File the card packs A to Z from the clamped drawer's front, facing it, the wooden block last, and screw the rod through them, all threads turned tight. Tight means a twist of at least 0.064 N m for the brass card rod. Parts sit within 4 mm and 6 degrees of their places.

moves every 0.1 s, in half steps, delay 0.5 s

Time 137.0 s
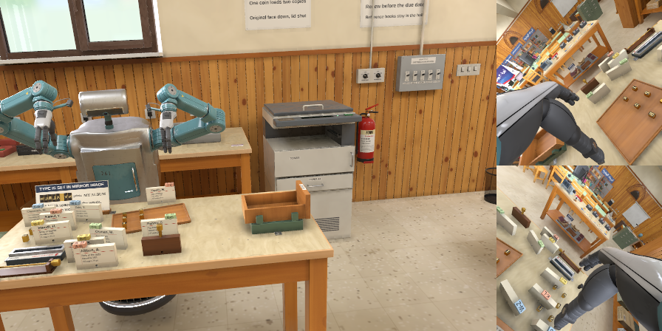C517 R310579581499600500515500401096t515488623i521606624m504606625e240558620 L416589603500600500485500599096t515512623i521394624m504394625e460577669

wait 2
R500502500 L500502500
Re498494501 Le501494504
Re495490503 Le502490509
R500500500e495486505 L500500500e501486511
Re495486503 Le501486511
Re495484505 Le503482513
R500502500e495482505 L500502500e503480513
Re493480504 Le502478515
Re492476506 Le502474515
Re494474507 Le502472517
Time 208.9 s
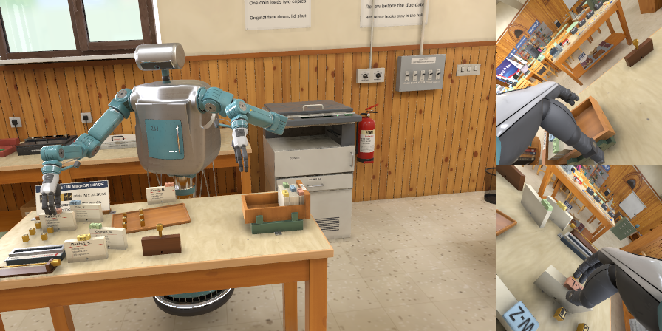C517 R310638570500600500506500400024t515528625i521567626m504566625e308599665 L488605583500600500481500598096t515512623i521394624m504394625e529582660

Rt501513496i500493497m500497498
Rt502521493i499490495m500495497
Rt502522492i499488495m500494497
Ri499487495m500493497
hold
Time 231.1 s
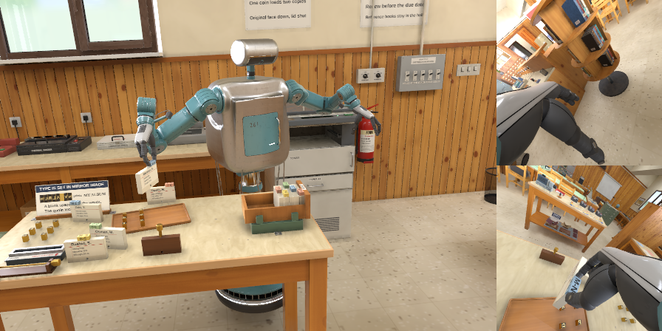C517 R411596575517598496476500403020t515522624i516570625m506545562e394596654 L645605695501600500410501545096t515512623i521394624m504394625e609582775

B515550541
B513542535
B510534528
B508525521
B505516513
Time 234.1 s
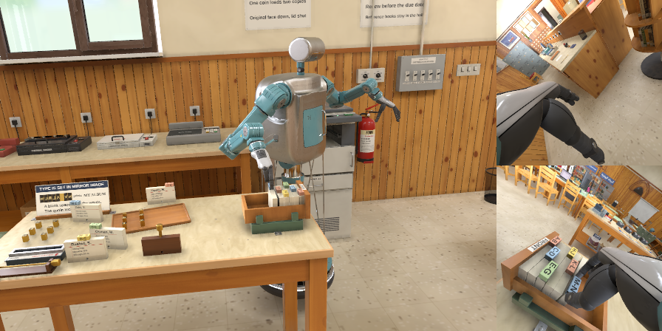C517 R516625577520598501508499400020t516522624i516569625m506545562e476607662 L697605767500600500401500513096t515512623i521394624m504394625e637582830

hold
hold
hold
R500502500t501512498i501489498
Rt500504499i500496499
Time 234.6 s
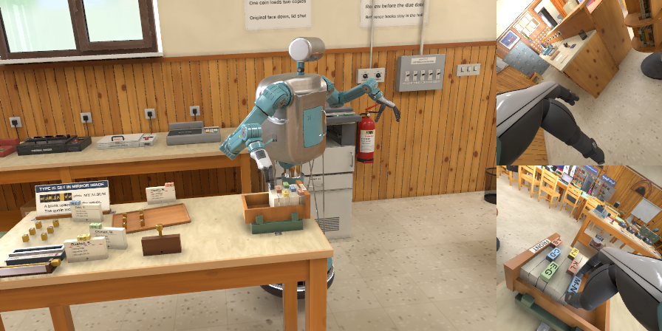C517 R517625577520598501510499400020t516522624i516569625m506545562e477608661 L697605767500600500401500513096t515512623i521394624m504394625e637582830

Rt500499500i500501500
Rt500499500i500501500
Rt500498500i500502500
R500498500t500498500i500502500
R500488500t500494500i500506500m500499502
R500474500t500493500i500508500m500499506
R502456501m500500507
R500446500i500504500m500500506
R501462498m500500506
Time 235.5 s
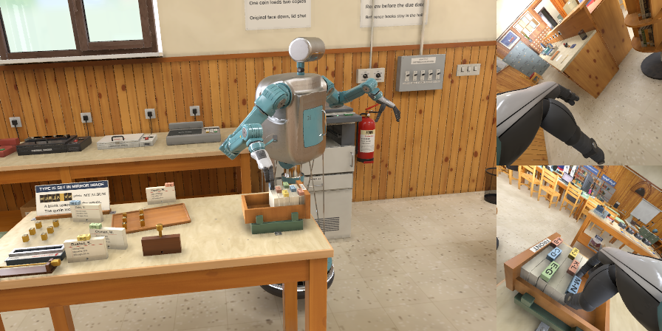C517 R517625577520598501510499400024t516520624i515572625m506545562e477608661 L697605767500600500401500513096t515512623i521394624m504394625e637582830

Rm500499505
R500498500
hold
hold
Rt500499500i500502500m500500501
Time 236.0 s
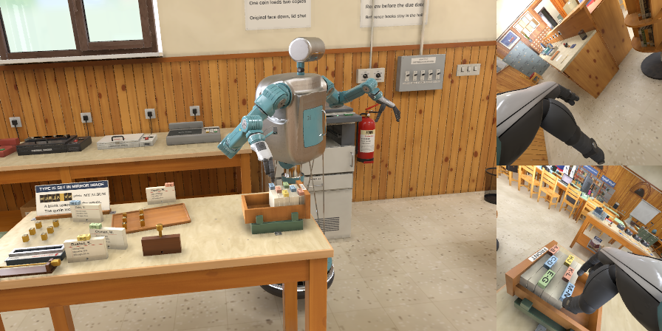C517 R517616577520598501510499400034t515513624i515580625m506544570e475605658 L697605767500600500401500513096t515512623i521394624m504394625e637582830

Rt500494501i501508501m499501512
Rt500485501i503516501m498512533
Rt500479500i505518500m498542547
Rt500481498i505517498m499555539
Rm500546519
Rm500529503
Rm500514499
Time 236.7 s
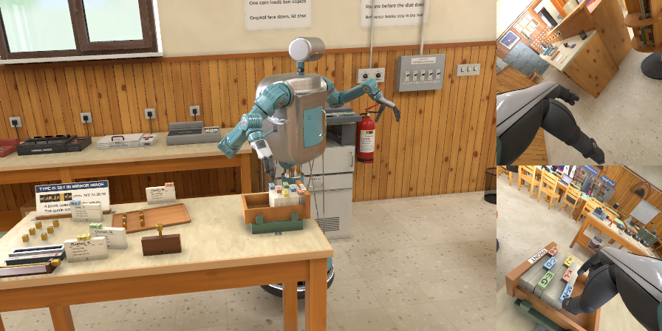C517 R517615577520598501510499400037t515511624i515583626m506543577e475605657 L697605767500600500401500513096t515512623i521394624m504394625e637582830

hold
Rm500503500
hold
R494500484501500502500t500510501i500495501m500493500
R483500454500500506500t500516501i500489501m500488500
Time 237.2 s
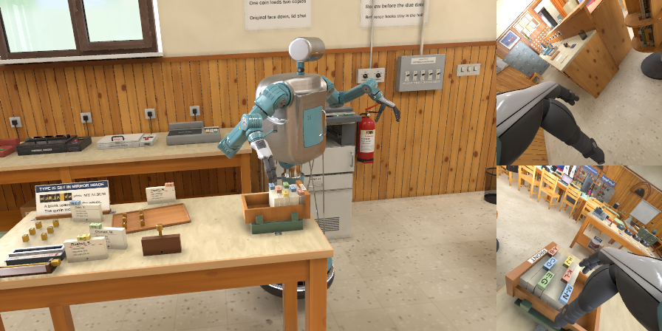C517 R517615577520598501510499400096t515488623i521605624m504601626e475605657 L697605767500600500401500513096t515512623i521394624m504394625e637582830

R474500427499502512500t500515501i500488501m500488500e494468447
R468502411498502514500t500513500i500489500m500488500
R466508404500502516500t500513500i500489500m500488500
R464516401500504516500t500514500i500489500m500488500
R467532413498504516500t500513500i500489500m500488500
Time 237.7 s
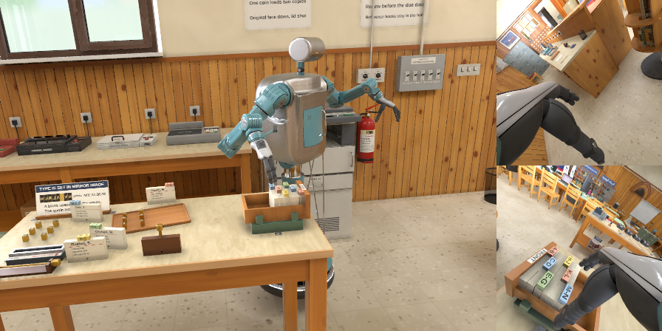C517 R516615575519598501510499400095t515493624i521602625m504603625e475603653 L697605767500600500401500513096t515512623i521394624m504394625e637582830

R476552436498502514500i500489500m500488500
R485552463497502510500t500502500i500490500m500495500
R494530484t500502500i500494500m500495500
R499508498498500501500t500501500i500498500m500499500
Rt500507499i500496499m500496499
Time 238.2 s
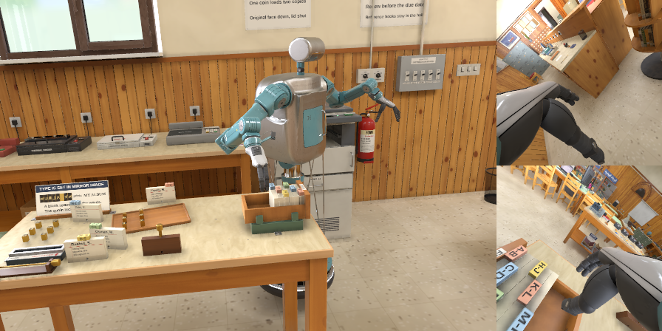C517 R507618552506600501508501400054t515515624i521584626m504584625e476593637 L697605767500600500401500513096t515512623i521394624m504394625e637582830

Rt499500500i500499500m500499500
Rt500505499i500496499m500498499
Rt500498500i500501500m500499500 B498495499
B494488496
B489479492
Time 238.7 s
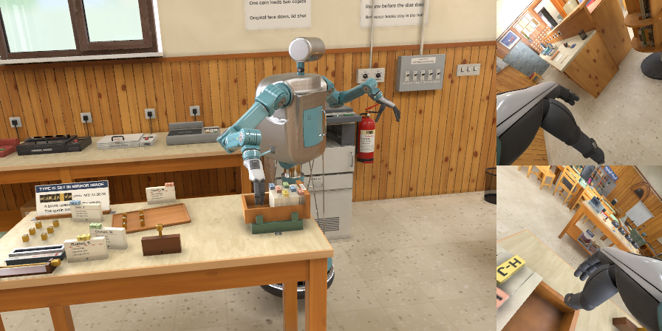C517 R504626545500600500507500400038t515520624i521573626m504575625e477593635 L697605767500600500401500513096t515512623i521394624m504394625e637582830

B484471488
B480463485
B477456483
B474451482
B472447480
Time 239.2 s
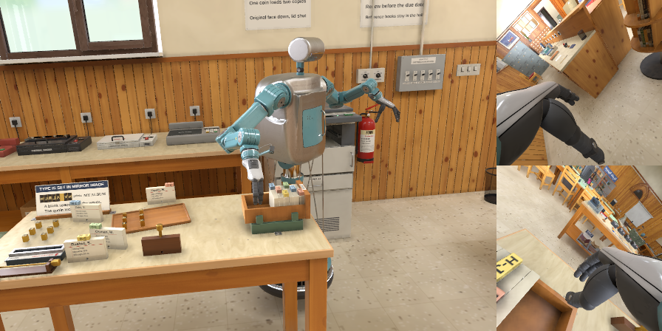C517 R500626544500600500506500400034t515522624i521571625m504572625e471593634 L694606765500600500401500514096t515512623i521394624m504394625e633582827

B470444478
B468441477
B467440476
B468441477
R500500500 B469443478
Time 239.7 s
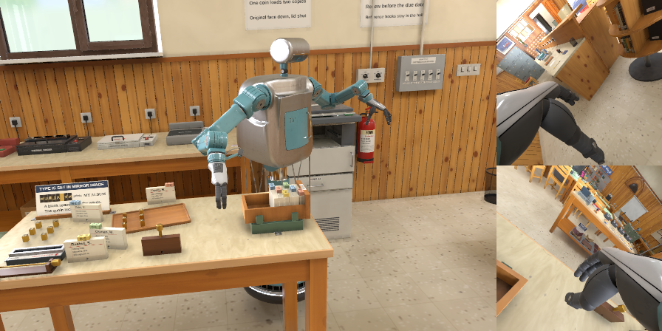C517 R469626538500600500501500400035t515522624i521572625m504572625e447593630 L674605748500600500402500519096t515512623i521394624m504394625e619582815

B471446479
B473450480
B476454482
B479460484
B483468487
